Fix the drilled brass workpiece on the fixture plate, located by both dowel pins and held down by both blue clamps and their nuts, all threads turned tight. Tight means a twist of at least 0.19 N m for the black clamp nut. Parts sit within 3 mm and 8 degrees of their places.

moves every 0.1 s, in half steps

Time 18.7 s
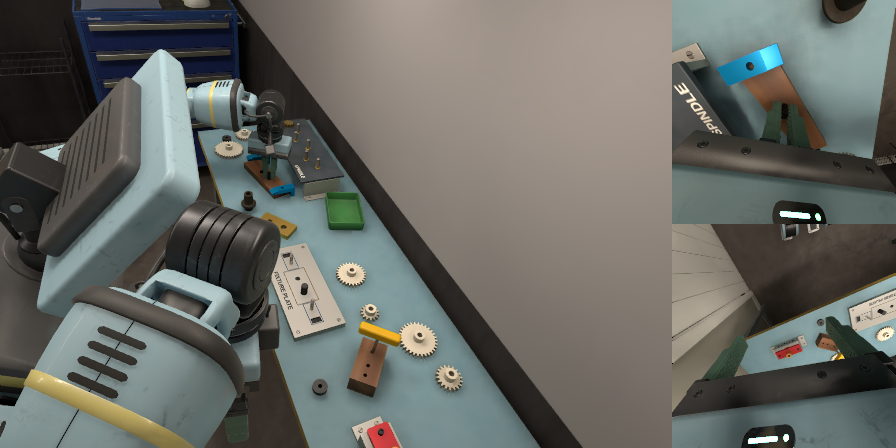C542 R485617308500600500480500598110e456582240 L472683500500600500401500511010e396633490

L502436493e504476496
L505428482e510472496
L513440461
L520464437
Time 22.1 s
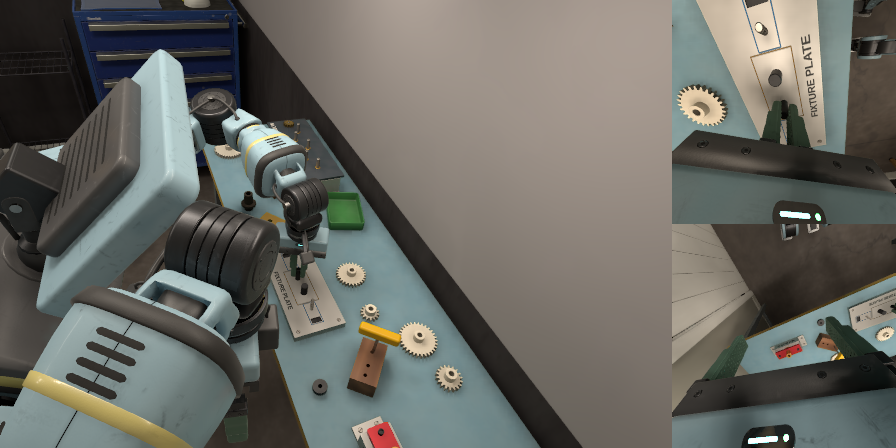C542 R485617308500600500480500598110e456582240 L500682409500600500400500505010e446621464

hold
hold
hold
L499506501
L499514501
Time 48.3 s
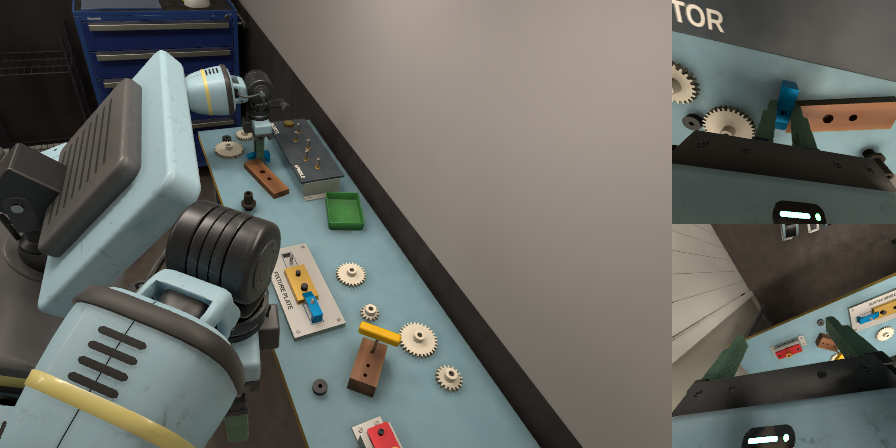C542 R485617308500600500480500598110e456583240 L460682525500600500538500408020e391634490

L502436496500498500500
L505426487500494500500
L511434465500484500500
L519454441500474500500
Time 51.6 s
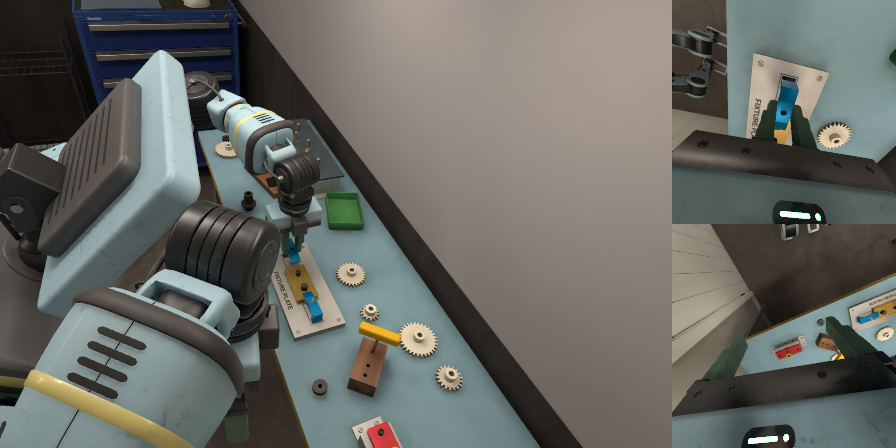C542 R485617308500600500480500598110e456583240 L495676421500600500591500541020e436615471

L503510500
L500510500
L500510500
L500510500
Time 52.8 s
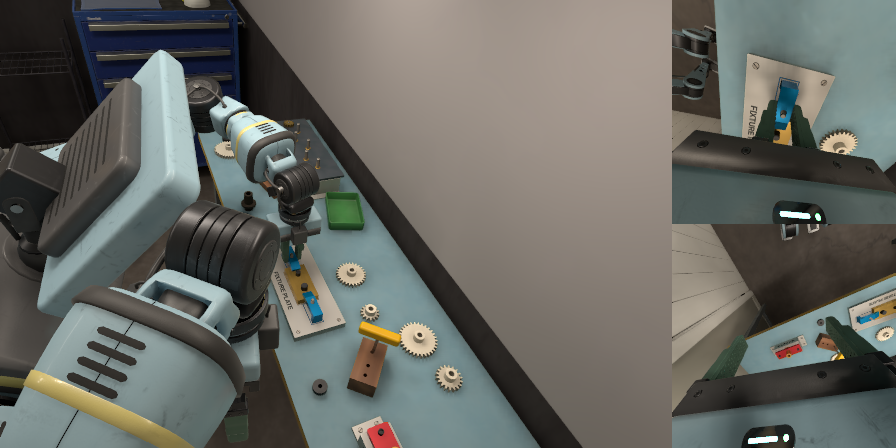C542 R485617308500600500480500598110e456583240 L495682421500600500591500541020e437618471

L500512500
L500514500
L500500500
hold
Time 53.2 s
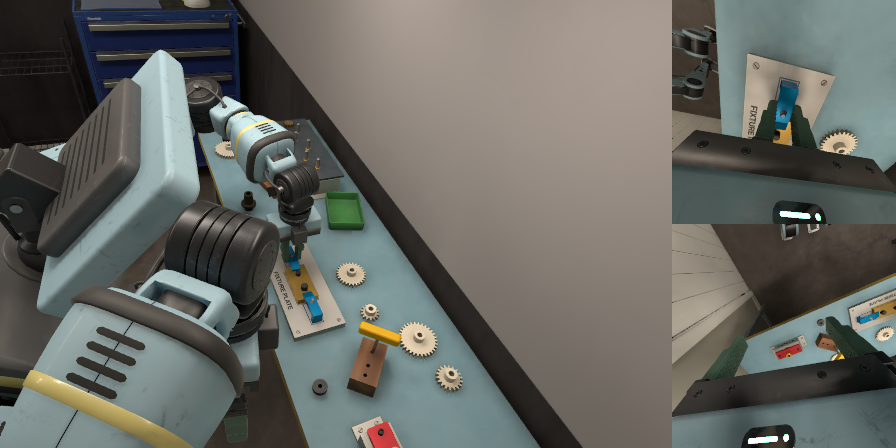C542 R485617308500600500480500598110e456583240 L495682421500600500591500541020e437618471

hold
hold
hold
hold
L500500500500500500513
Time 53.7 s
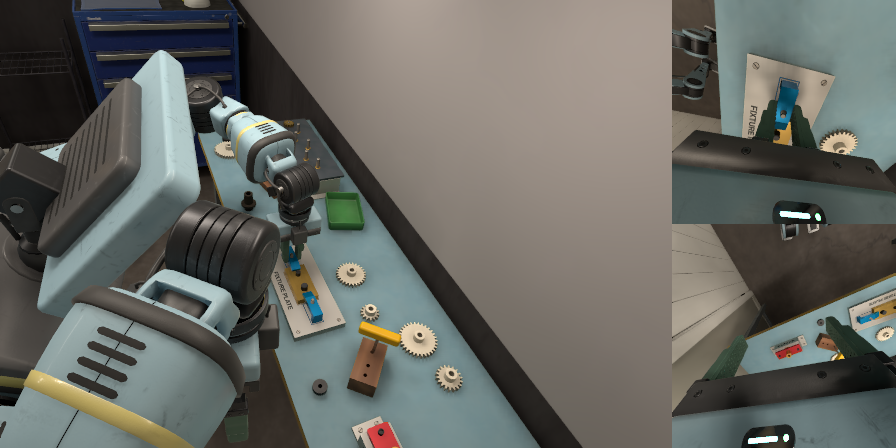C542 R485617308500600500480500598110e456583240 L495682421500600500591500541022e437618471

hold
hold
hold
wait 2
L500476497
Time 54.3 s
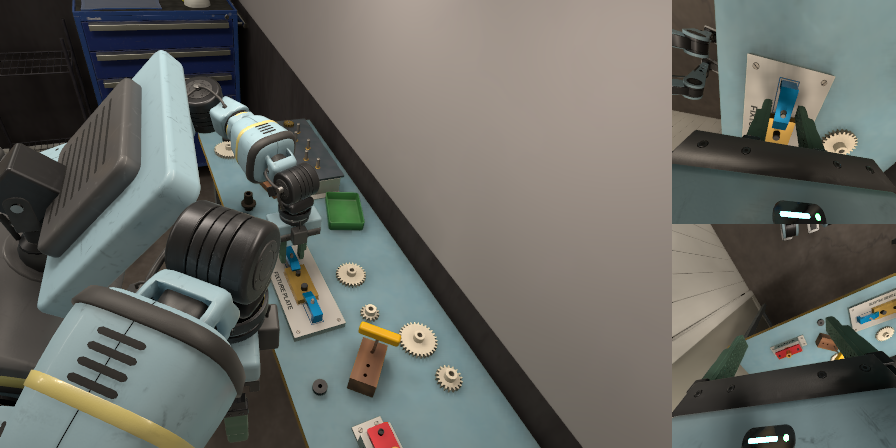C542 R485617308500600500480500598110e456583240 L495681421500600500591500541033e437618471

L503452489500502500509
L510450464500506500500
L518462437500510500500
L523480413501514501500
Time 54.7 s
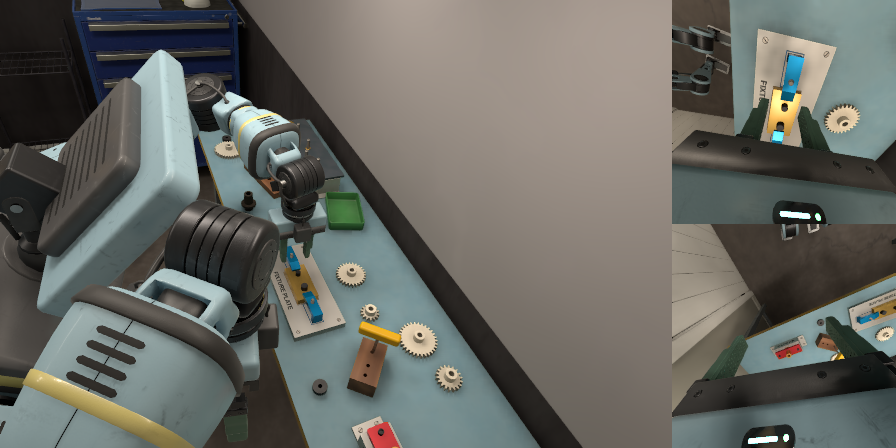C542 R485617308500600500480500598110e456582240 L498672411500600500593500536042e441614466

L527494400500516500500e560484430
L527500395500518500500
L527500395500518500500
L527500395500516500500
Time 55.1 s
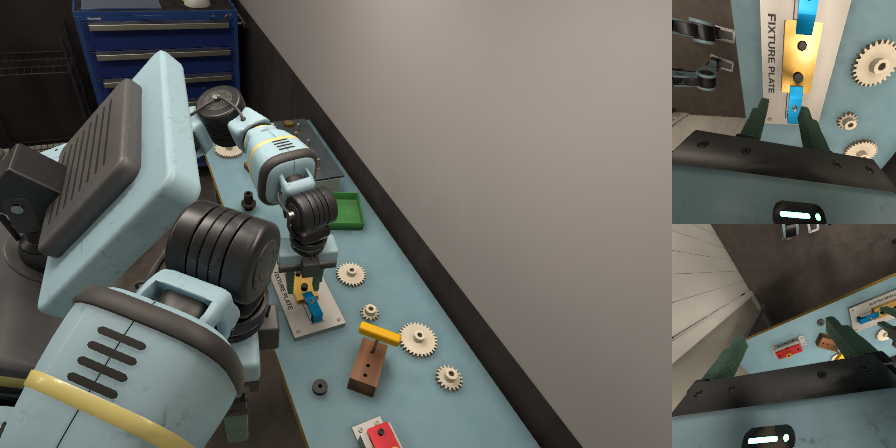C542 R485617308500600500480500598110e456583240 L504671387500600500597500523042e454611449

L527500395499516499500
L527502395499518499500
L529502396500518500500
L529500396500516500500
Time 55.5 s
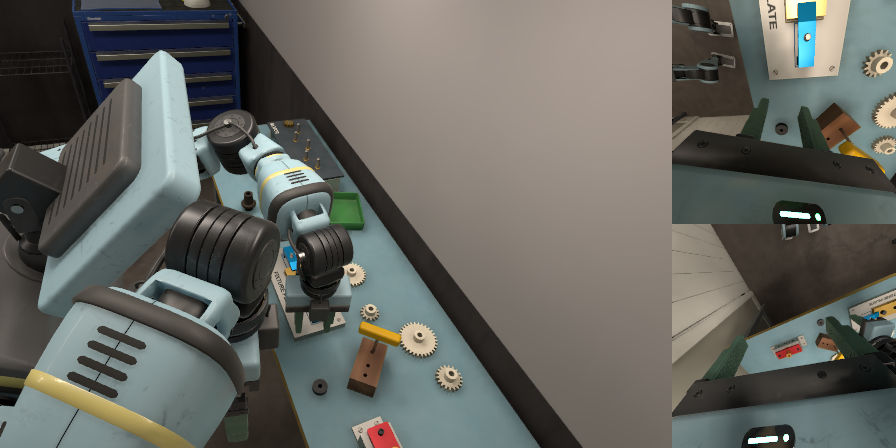C542 R485617308500600500480500598110e456583240 L510671364499600500599501510042e464613429

L527504400499516499500
L523518413499514499500
L518536431500512500500
L511546459
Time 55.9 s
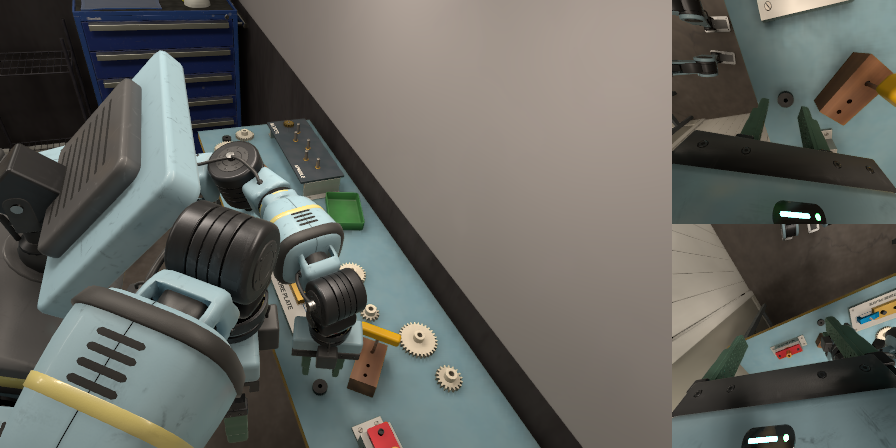C542 R485617308500600500480500598110e456583240 L514675348499600500600501501042e469618409

L505544485499502499500
L501526499
hold
L500500500
hold
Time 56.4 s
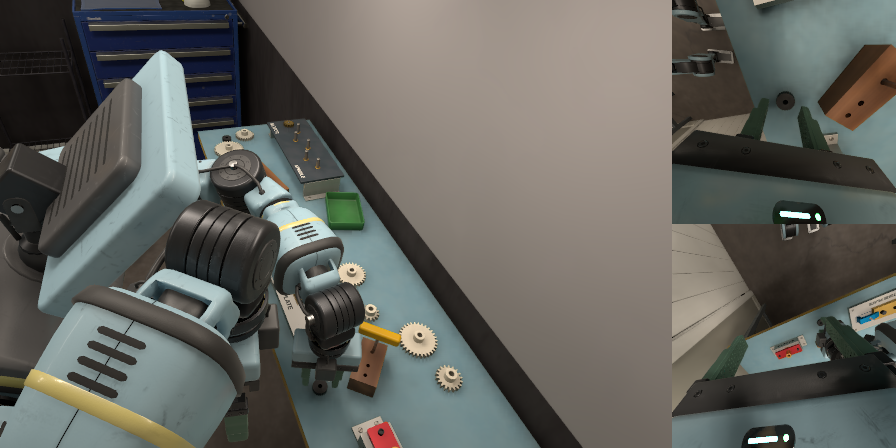C542 R485617308500600500480500598110e456583240 L515682345500600500600500500042e470621408

hold
hold
L503516500500502500500
L504532502
L501534501
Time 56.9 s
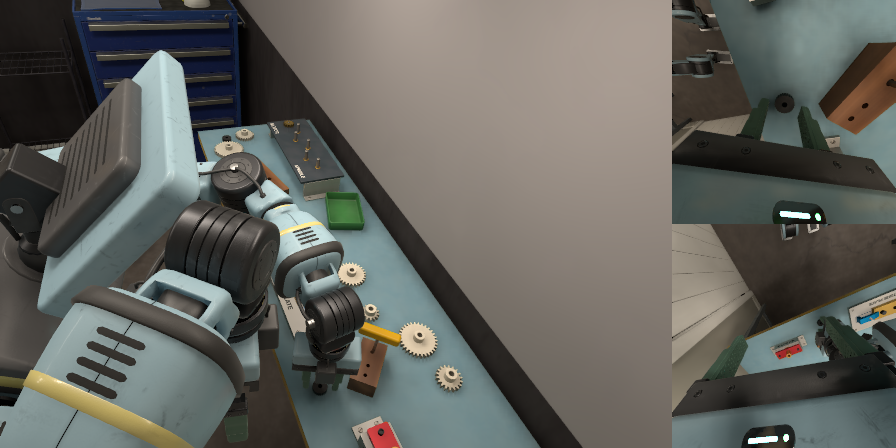C542 R485617308500600500480500598110e456583240 L515685346500600500600500499042e470623408

L500528500
L500516500
hold
hold
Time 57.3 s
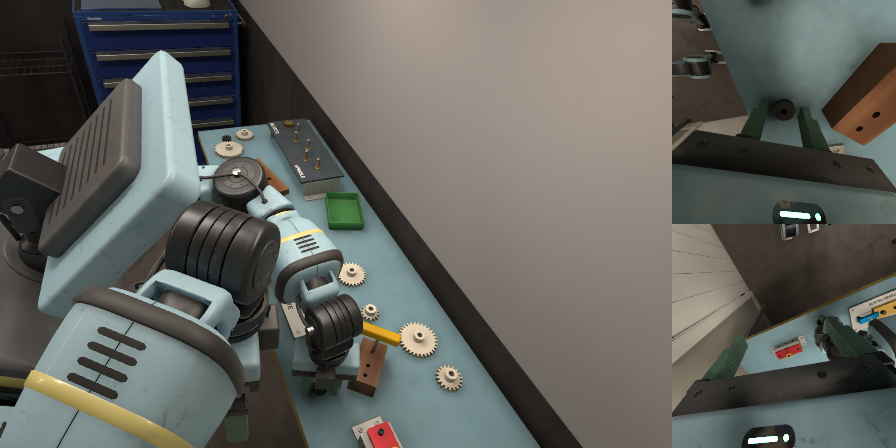C542 R485617308500600500480500598110e456583240 L515689346500600500600500499042e471625408

L500500500500500500460
L500500500500500500460
L500500500500500500466
hold
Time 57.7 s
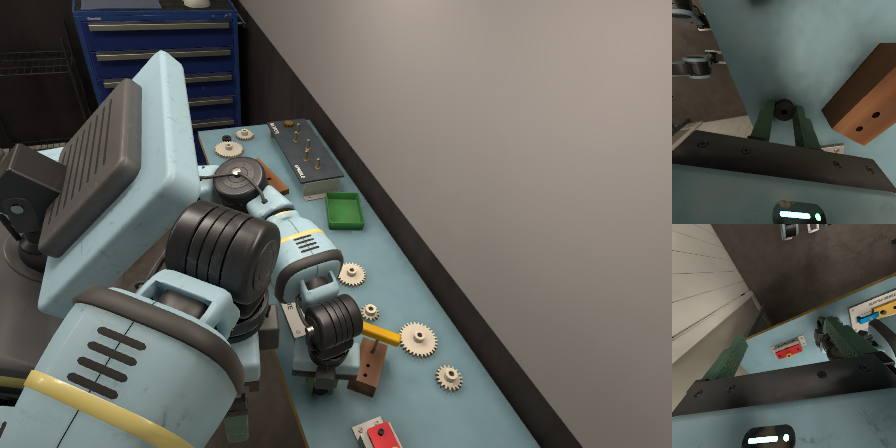C542 R485617308500600500480500598110e456583240 L515689346500600500600500499027e471625408

hold
hold
L500480500
L501458501
L500436506
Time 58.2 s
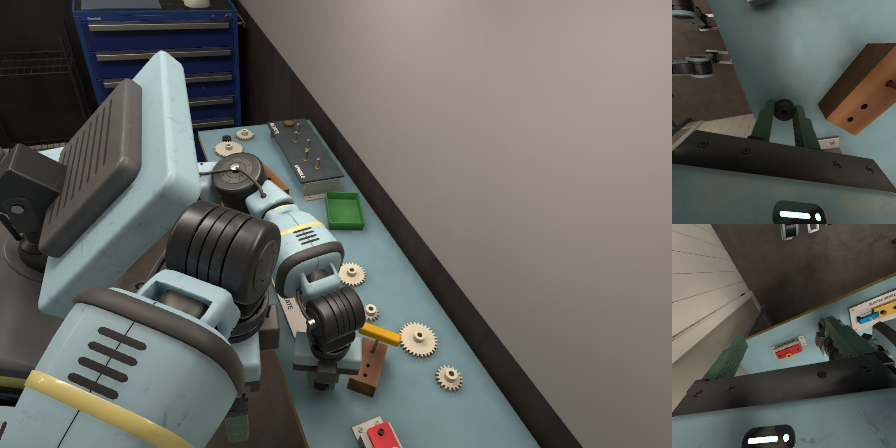C542 R485617308500600500480500598110e456583240 L515683346500600500600500499027e470623408

L498426513500498500500e488454508
L495434535500496500500
L491456561500494500500
L490478583500494500500
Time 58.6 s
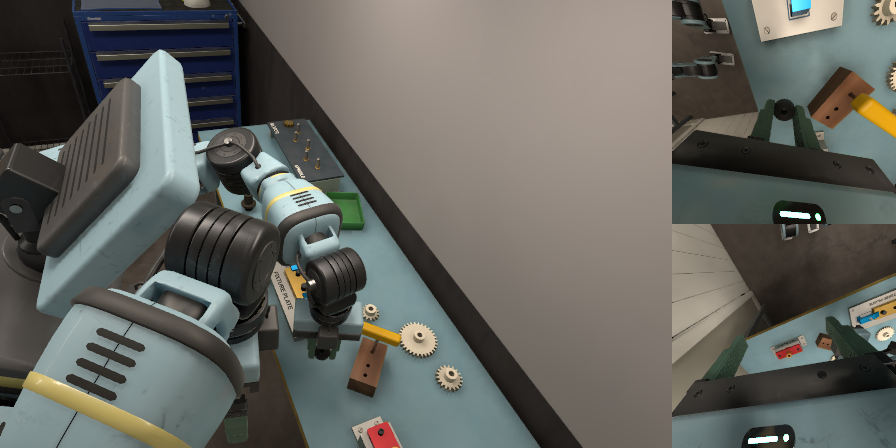C542 R485617308500600500480500598110e456582240 L514670356501600500600499503027e467614415

L488490596501492501500
L485496601501490501500
L484498600500490500500
L487502594500492500500
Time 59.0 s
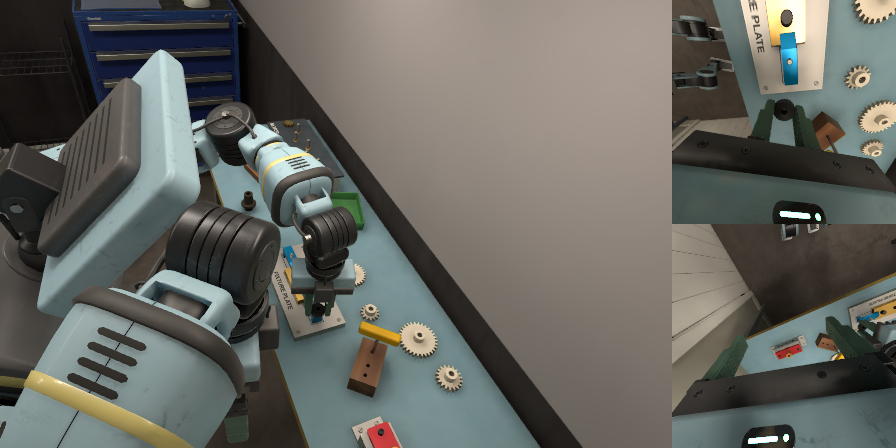C542 R485617308500600500480500598110e456582240 L511670378501600500600499510027e462612435

L490508583501494501500
L491520558501496501500
L495528532500496500500
L498520513
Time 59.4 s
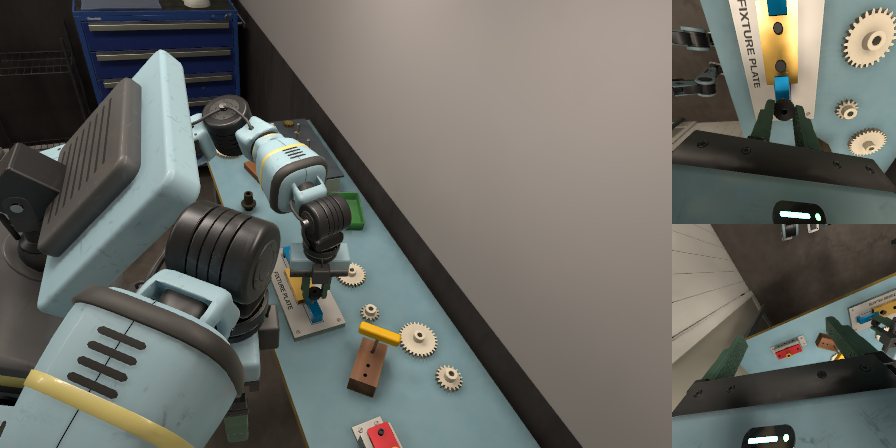C542 R485617308500600500480500598110e456582240 L509674389500600500599500513027e458614446

hold
hold
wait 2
L497504497
L496510496
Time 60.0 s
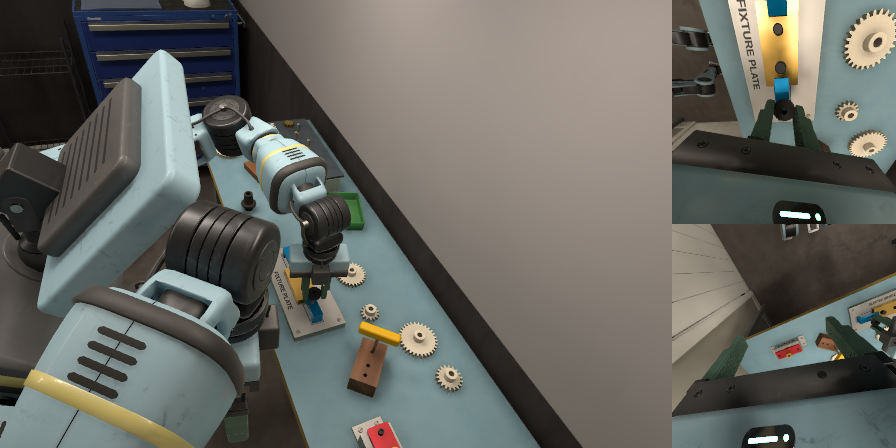C542 R485617308500600500480500598110e456582240 L509675389500600500599500513027e458615446

L497512497
L500512497
L501510499
L500510500
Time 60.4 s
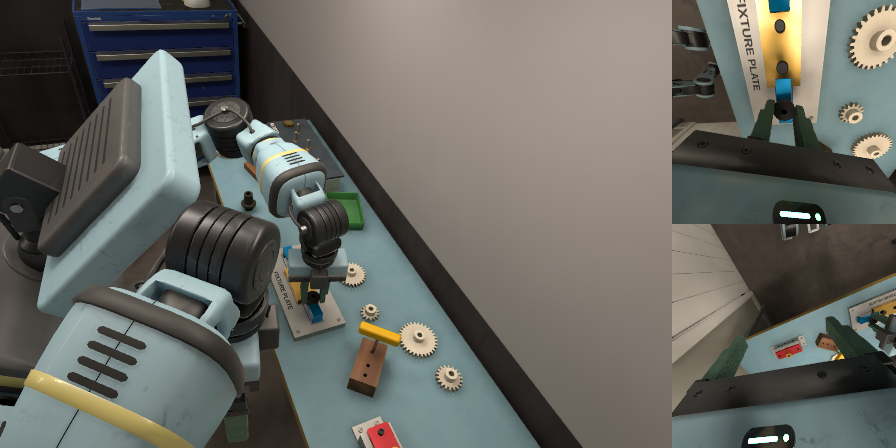C542 R485617308500600500480500598110e456582240 L509677388500600500599500513027e458616446

hold
hold
L500502500500544500504
L500502500500588500500
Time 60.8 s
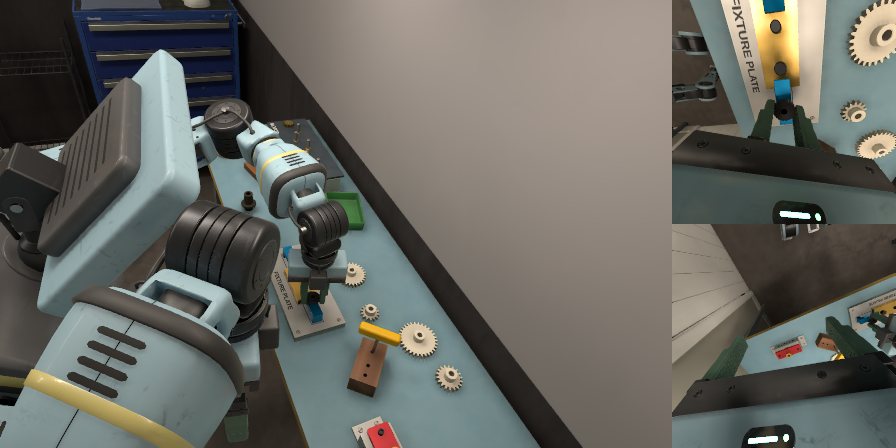C542 R485617308500600500480500598110e456582240 L509678388500600500600500500027e458617446

L500502500500602500500e503514503
L501502499500604500500
L501502499500606500500
L501502499499606501500e501508501
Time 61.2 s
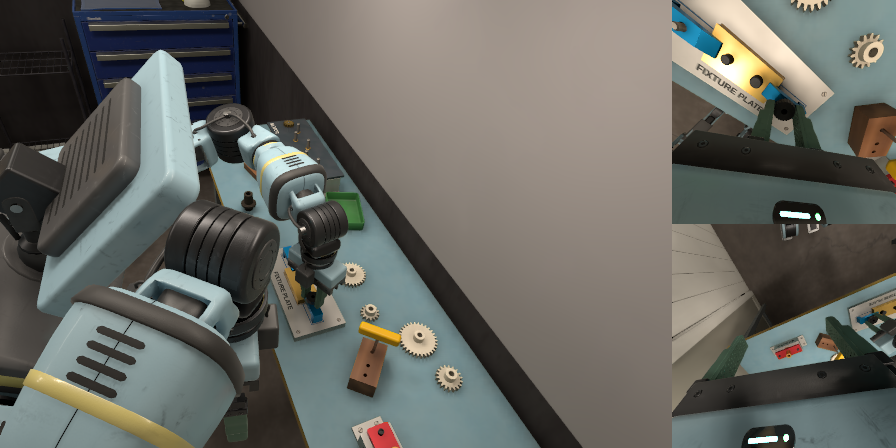C542 R485617308500600500480500598110e456583240 L509678389500600500571500430027e459620447

L501502499499606501500
L503502497500604500500
L503502497499604499500
L503502497499606499500
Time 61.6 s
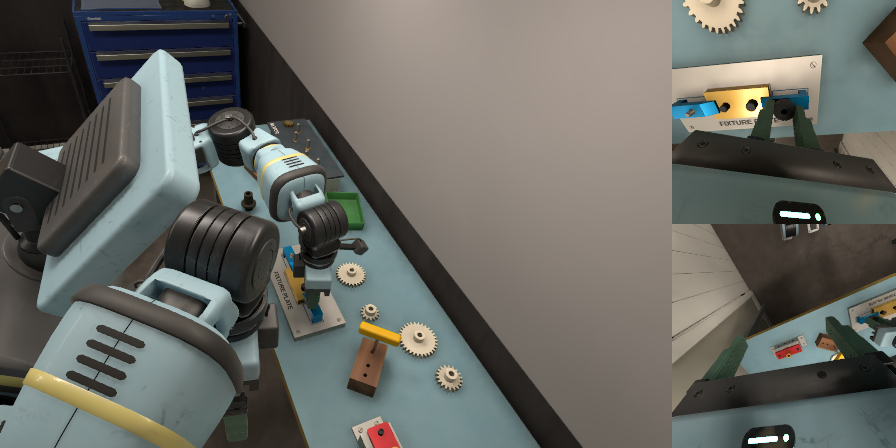C542 R485617308500600500480500598110e456582240 L508678389500600501500501400027e459622447

L504502496497606500500
L503502494497606500500e503512500
L503502494497604500500
L503502494497604500500
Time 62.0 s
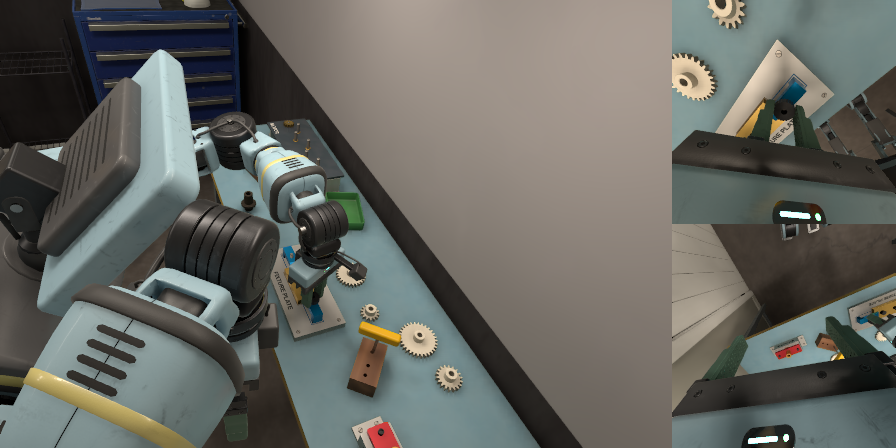C542 R485617308500600500480500598110e456583240 L509678389500600501429500430027e460624448

L503502494497606500500e500510503
L502502493497606500500
L502502493497606500500
L502502493497604500500
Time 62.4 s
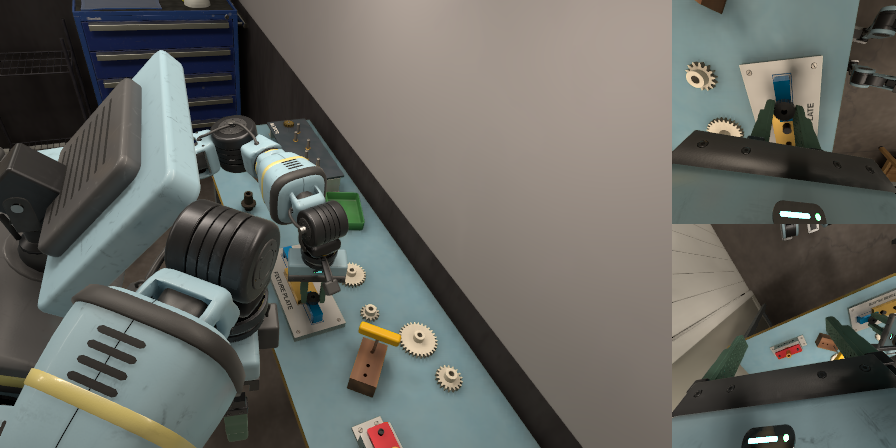C542 R485617308500600500480500598110e456583240 L509678389500600501400500501027e460627448

L502502493499604501500e501506499
L502502493499606501500
L499502493499606501500
L499502493499606501500
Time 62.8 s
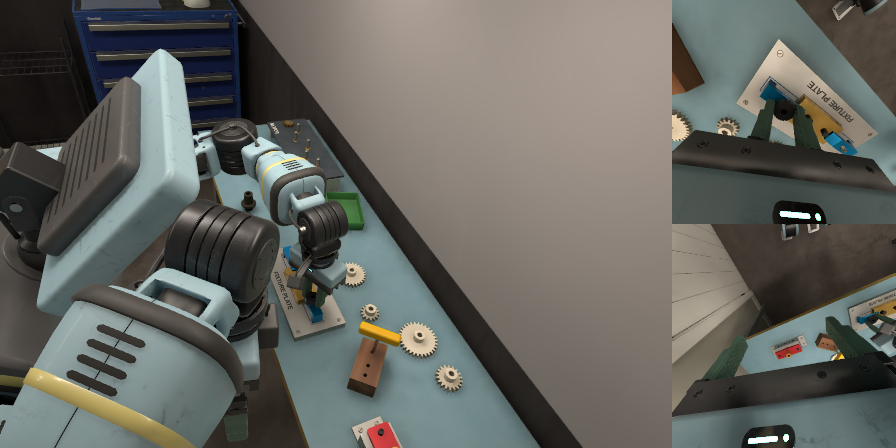C542 R485617308500600500480500598110e456582240 L509678389501600501430500572027e460628448

L499502493499604501500
L499502493499604501500e501504499
L497502494499606501500
L499502496499606501500
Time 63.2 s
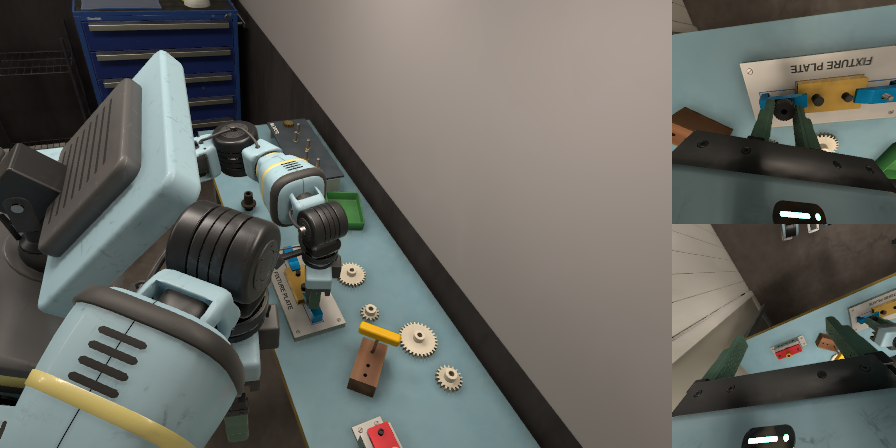C542 R485617308500600500480500598110e456583240 L509678389501600501502499600027e460630448

L499502496499606501500
L499502496499598501510
L499502496499562501500
hold
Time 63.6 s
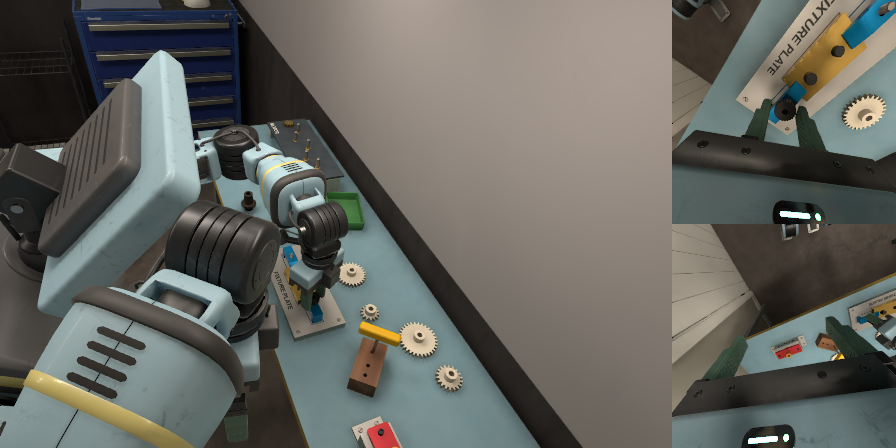C542 R485617308500600500480500598110e456583240 L509678388500600500562500578037e461632448

hold
L500500500500492500500
L500500500500454500500e500488497
L500500500501414501500
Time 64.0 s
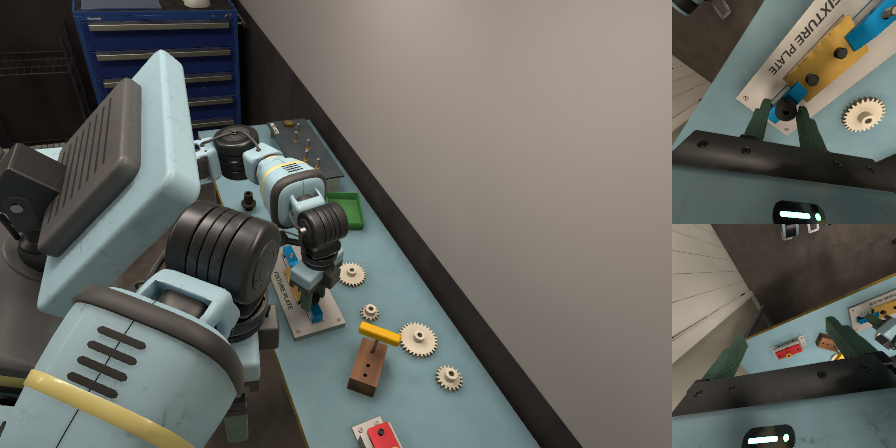C542 R485617308500600500480500598110e456582240 L509678388500600500551500586037e461631448

L500500500500396500500
L499504501500392500500
L500498503500392500500
L500498500500392500500e499490501
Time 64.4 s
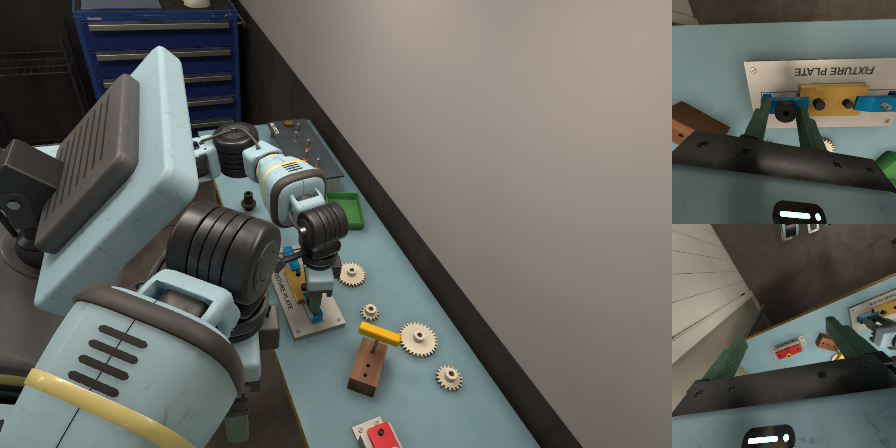C542 R485617308500600500480500598110e456582240 L509678388500600500474500596037e460630448

L500500500500392500500
L500498500500392500500
L500498500500392500500
L500502500500392500500e500490500
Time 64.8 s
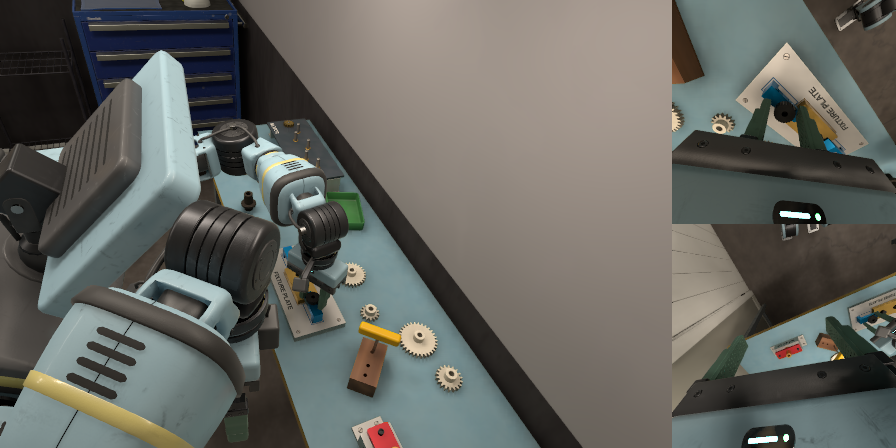C542 R485617308500600500480500598110e456583240 L509678388500600500411500546037e460628448

L500500500500394500500
L500498500500394500500
L500500500501392501500
Re499500501 L500500500500392500500e499486499
